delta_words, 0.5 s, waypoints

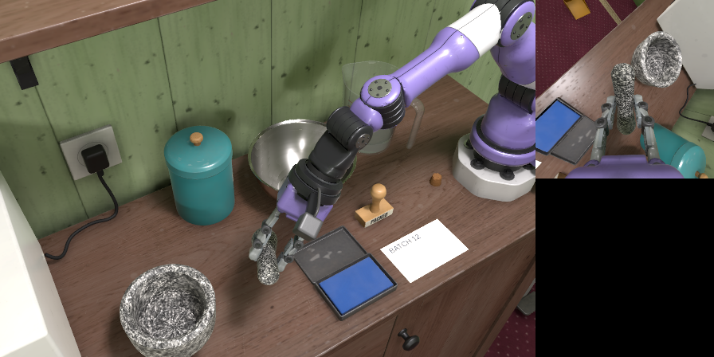R -1 602 422, -46 85 -27, -89 -42 20, 26. Camera 737, 0 73 68, 100 1 0

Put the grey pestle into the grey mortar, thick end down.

R left 55 up 60 near 19 tipnear 29 cw 14 tipleft 5 close 26
